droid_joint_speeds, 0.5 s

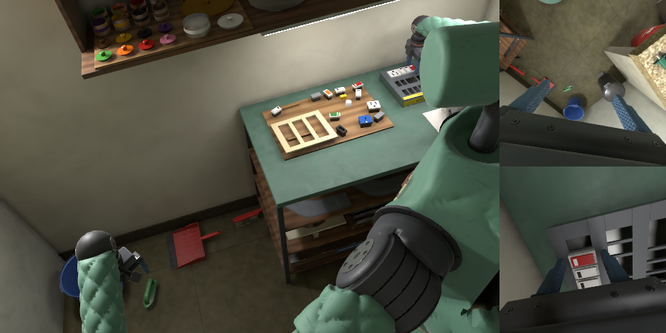R joints 23 73 -40 48 89 -68 -88, 543 -1036 883, 0 1 -100, -83 57 0, 62. L joints 28 68 -30 113 72 -97 32, 649 499 1094, 0 0 -100, 0 100 0, 110. Torso joints 886. Base. Camera 16 539 2076, 49 -43 -76, -76 -64 -12

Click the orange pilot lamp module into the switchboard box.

[0.03, 0.09, 0.01, 0.41, -0.10, -0.08, 0.30, 0.44, 0.00, 0.00, 0.00, 0.00, 0.00, 0.00, 0.00, 0.00, -0.001, 0.000, 0.000, 0.000]
